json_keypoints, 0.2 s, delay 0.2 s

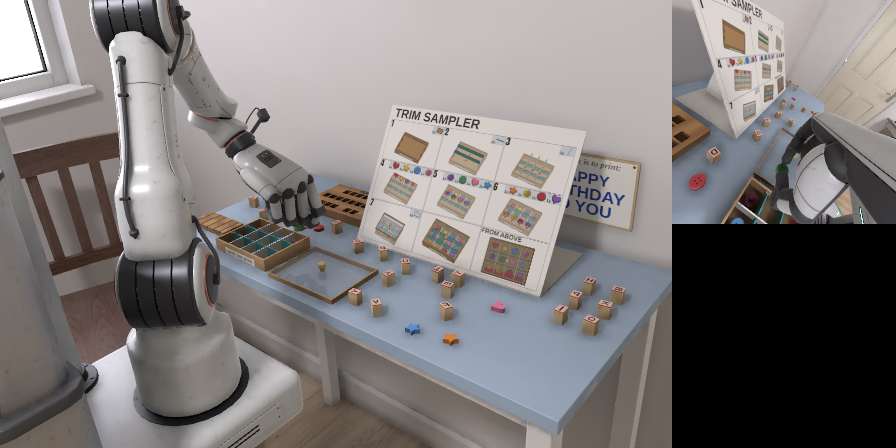R 462 180 71, 13 -4 -99, 9 -99 5, 6, tips 24 47 155, 25 83 157, 9 64 89, -14 61 80, -31 59 72. Base. Camera -289 -693 623, 63 64 -43, 68 -73 -8
{"arm": {"points": [446.8, 184.4, 190.4, 461.2, 192.8, 70.8, 463.5, 166.9, 72.1], "thumb": [24.3, 46.6, 155.1], "index": [25.4, 83.4, 157.0], "middle": [9.4, 64.3, 89.0], "ring": [-14.1, 61.3, 79.7], "little": [-31.0, 59.4, 72.3]}, "base": [0.0, 0.0, 0.000]}

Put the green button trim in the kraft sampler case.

{"arm": {"points": [434.9, 278.0, 171.2, 449.1, 285.3, 51.8, 451.5, 265.5, 52.5], "thumb": [24.6, 53.3, 152.5], "index": [26.4, 76.8, 154.0], "middle": [9.4, 64.4, 88.9], "ring": [-14.6, 60.9, 79.8], "little": [-30.3, 59.1, 72.8]}, "base": [0.2, 0.1, 0.000]}
